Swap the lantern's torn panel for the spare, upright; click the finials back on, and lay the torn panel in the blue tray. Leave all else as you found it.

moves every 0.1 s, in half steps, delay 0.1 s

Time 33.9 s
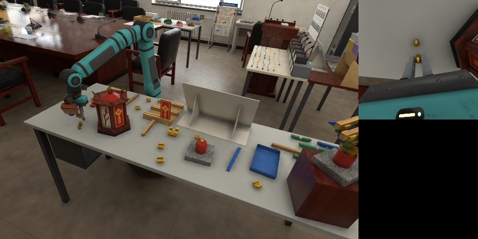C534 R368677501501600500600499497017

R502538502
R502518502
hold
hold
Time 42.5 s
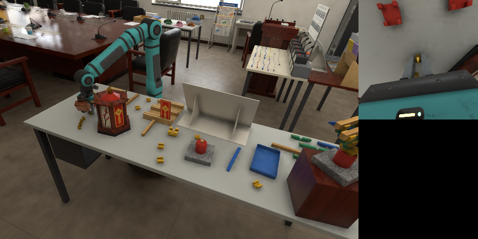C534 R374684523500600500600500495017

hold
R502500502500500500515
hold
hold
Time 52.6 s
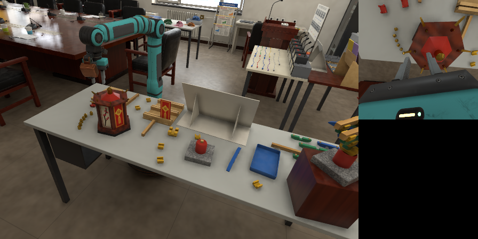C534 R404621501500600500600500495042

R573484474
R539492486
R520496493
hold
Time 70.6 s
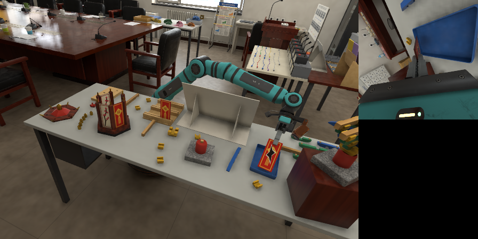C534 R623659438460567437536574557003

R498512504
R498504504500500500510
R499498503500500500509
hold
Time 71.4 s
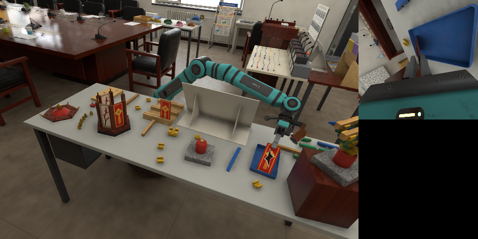C534 R624663438460567437536574557015

R496510498
R503526508499500498504
R509538518
R512542523
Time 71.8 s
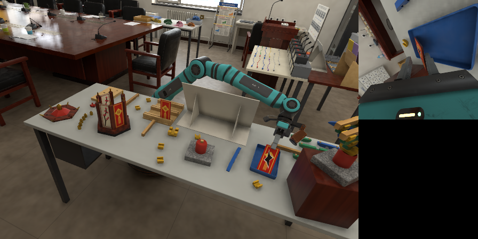C534 R623666437460567437536574557034

R515540526
R516538528
R516534528
R513530527
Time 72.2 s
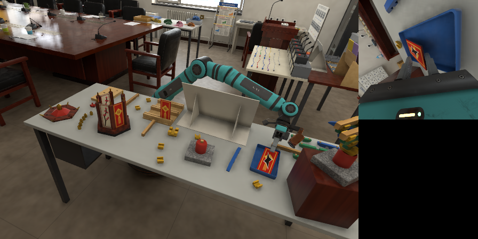C534 R626673441460567437536574556034

R513516525
R512502523
R512488523
R510482522
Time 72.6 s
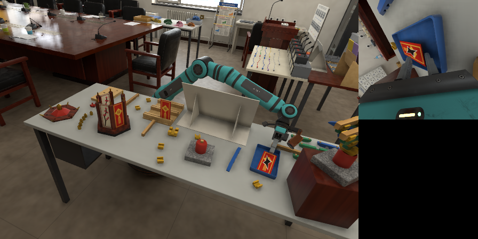C534 R628677445460567437536574556034

R506484517
hold
hold
hold
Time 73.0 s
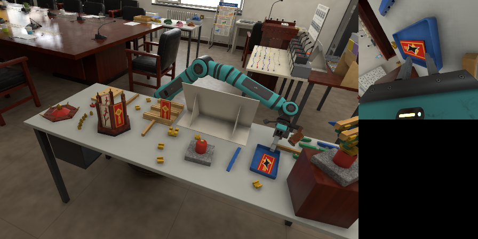C534 R630676448460567437536574556034

R504470500
R512440497
R518402495
R520382494
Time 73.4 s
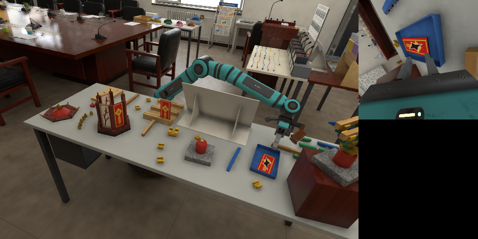C534 R631670448460567437536574556034

R514366496
R503362498
R488362503502500499500
R469366508505500497500
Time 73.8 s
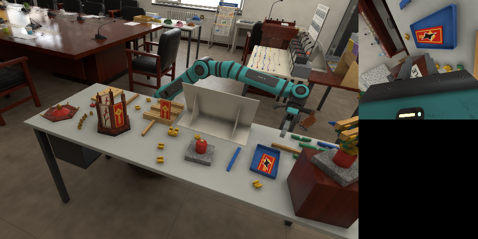C534 R634648447461567437536574557034

R447374513511498495500
R426386519516498492500
R408402523518496491500
R396418529519496488492
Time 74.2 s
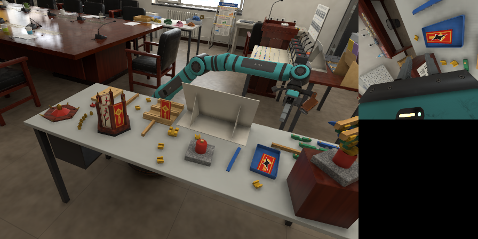C534 R625626449464573442538568562034

R386434532519496489500
R378444533519498489500
R372458536520498491500
R371468536520498491500
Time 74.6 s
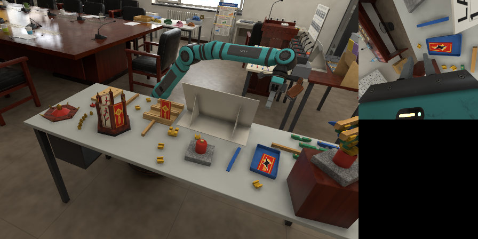C534 R605616454470581450541558570026

R368478539521496488500
R368484538521496488500
R366490539521496488500
R368492538519498489500
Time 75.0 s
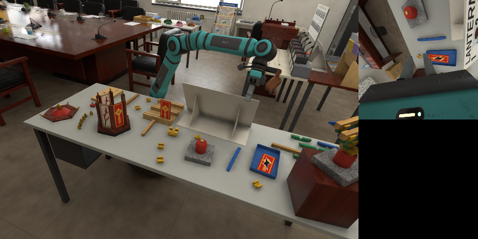C534 R582612460476589460542546578026

R369494539519498490500
R367496540519498490500
R368498541519498490500
R368502542519498490500
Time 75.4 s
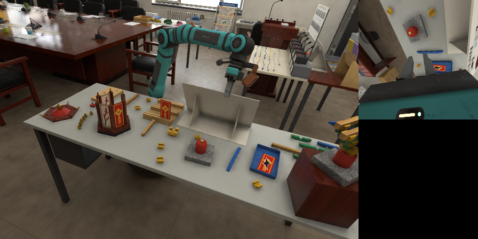C534 R559612467483594470544534583026

R371504547521498489500
R370506549521496489500
R372510552520496490500
R373514555520496490500
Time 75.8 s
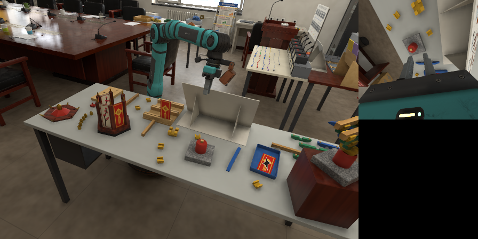C534 R536613474490598482544521588026

R375520559520498490500
R377524562520498490500
R382530568520498490500
R389538573518498491500
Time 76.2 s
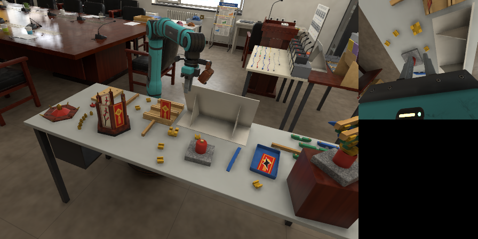C534 R514618484497600493543508590026

R398548579513498494500
R407556584
R422566587
R437570587
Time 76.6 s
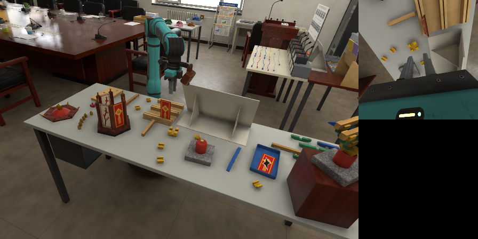C534 R497627498501600500542499591026

R457564573
R475550556
R488528532
R496512515
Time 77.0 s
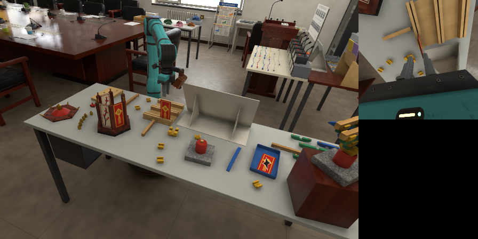C534 R489638510500600500542500591026

hold
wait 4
R500498504
hold
hold
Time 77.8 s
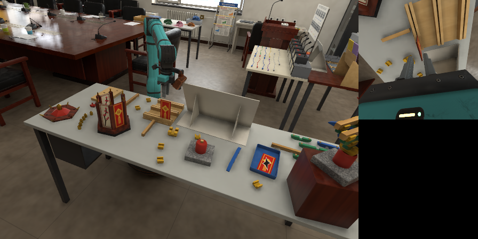C534 R489639511500600500542500591026

R501498502
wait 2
R500518504500496500500
R503536505500492500500
R503556507500492500500
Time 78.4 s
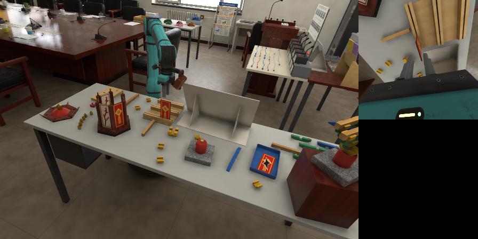C534 R489639511500600500542500591026

R502560504498494501500
R500552504
R499538503
R499520503499498498500
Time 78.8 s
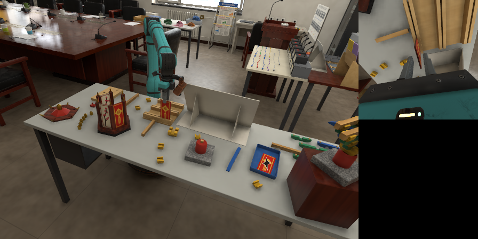C534 R490649512500600500538500593026

hold
hold
hold
R501498502500500500474
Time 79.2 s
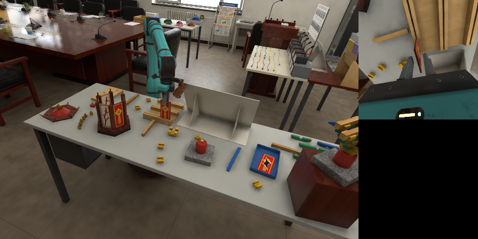C534 R490652512500600500537500593026

hold
hold
hold
hold
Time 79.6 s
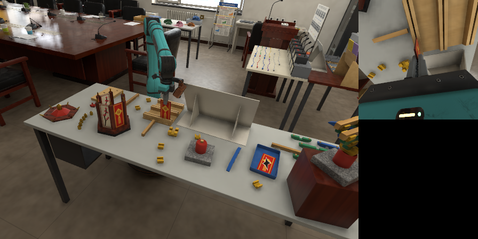C534 R490652512500600500537500593003

hold
R499478503
R498454501
R494426502
R487410501500498500500
R468398502
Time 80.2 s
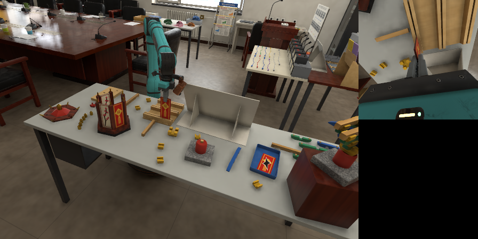C534 R490646512500600500537500593003

R447394502500496500500
R426400503500494500500
R412408504501494502500
R401420503501494502500
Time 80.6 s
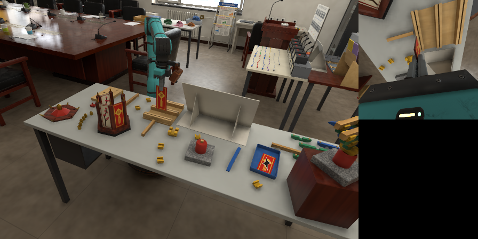C534 R482628512501600500535500594003

R394426502501496502500
R391434502501494502500
R387438503
R385442503501494502500
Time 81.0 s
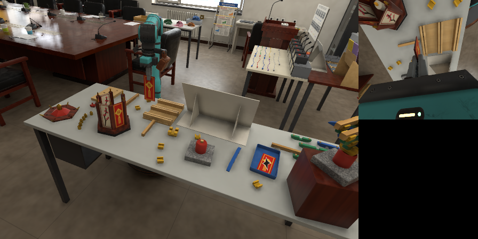C534 R464615512501600500532500595003

R383444502
R381448502501494502500
R379452502
R382458502499494502500
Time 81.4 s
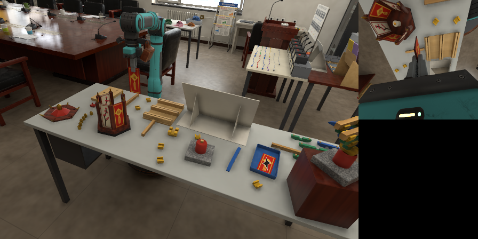C534 R444605512501600500529500596003

R388466503
R411486502501496502500
R438502502
R467508501501498502500
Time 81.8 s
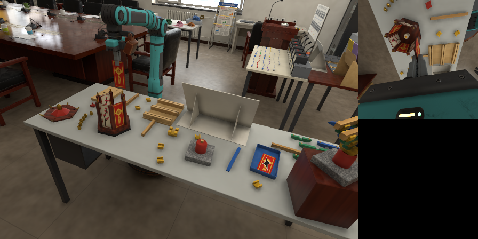C534 R425599513501600499526500596003

R486504502501498502500
hold
hold
hold
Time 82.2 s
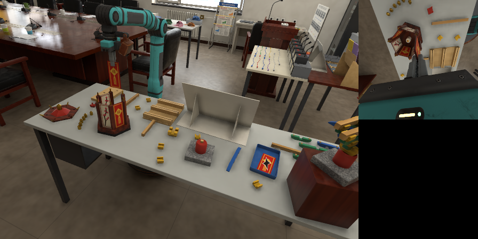C534 R420600513500600500525500597003

hold
hold
R502500501
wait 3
R502514501
R504532501499500498500
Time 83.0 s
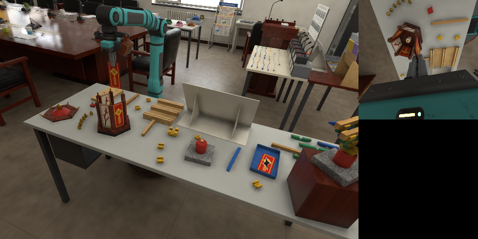C534 R420600512500600500525500597003

R504540501
R502536501
R501528504
R501520502
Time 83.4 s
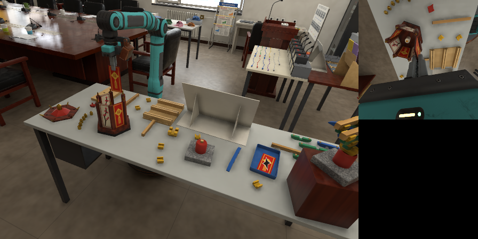C534 R421606512501600500525499597003

R500512502
R501504502
hold
hold
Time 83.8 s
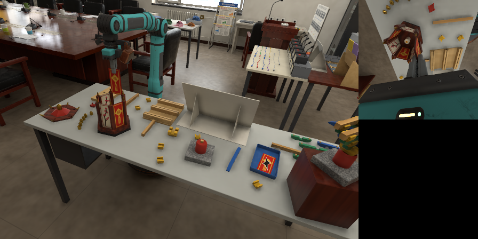C534 R421610512501600500525499597003

R500520502
R500544502
R501568502
R501576504
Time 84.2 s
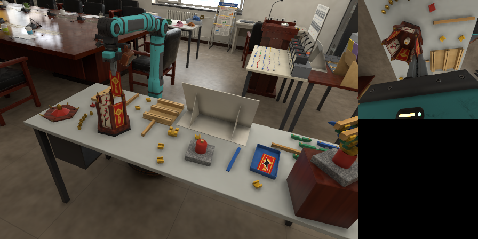C534 R421614512501600500525499597003

R501580504
R501582502
R501582502
R501582502
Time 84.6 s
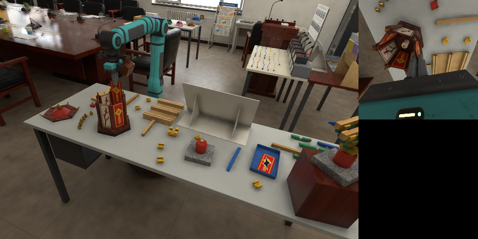C534 R421629512501600500525499597003

R502576501
R502570501
R502552501
R501536502498500499500
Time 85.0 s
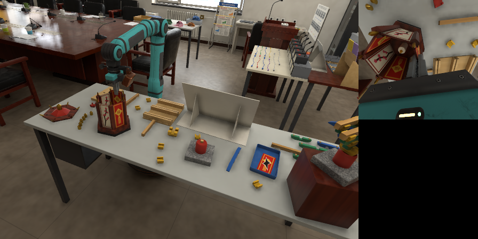C534 R421643512501600500525499597003

R501516502
hold
hold
R501498502500500500500
hold
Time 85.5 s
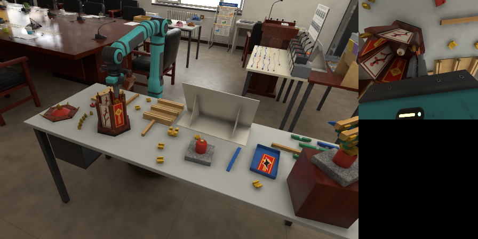C534 R421646512501600500525500597003

hold
hold
R501498502500500500523
hold
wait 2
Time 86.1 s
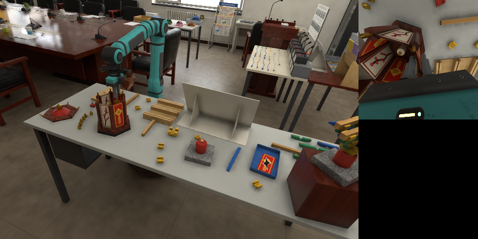C534 R421646512501600500525500597026

R501496502
R501482502
R501464502499500498500
R488454503499502498500
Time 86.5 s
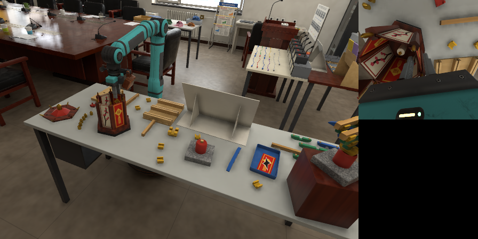C534 R421644512501600500525500597026

R472458505500506500500
R438476508500512500500
R409492510500516500516
R386508515500520500500
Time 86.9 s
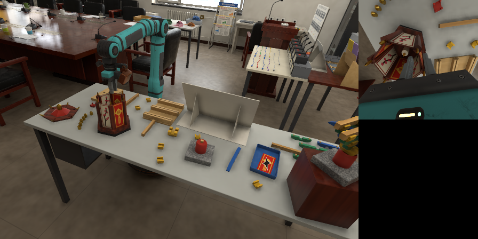C534 R414638513502600499529500596027

R377518516501522502500
R374524517501522502500
R375526515501522502500
R374530516501522502500
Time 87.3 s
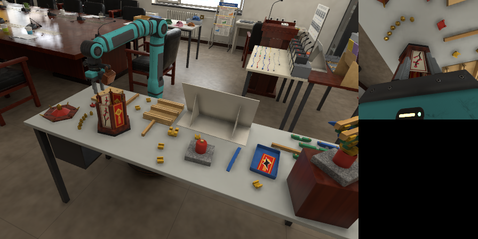C534 R393641515502600499541500591042

R374532515501522502500
R376532517501522502500
R378530516499522503500
R378532515500522504500
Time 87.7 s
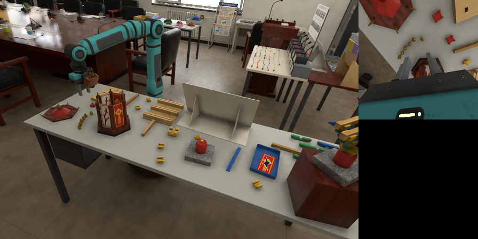C534 R371647518502600500553499585042

R377534516501522504500
R376536514501520502500
R378538514501520502500
R383542514501520502500
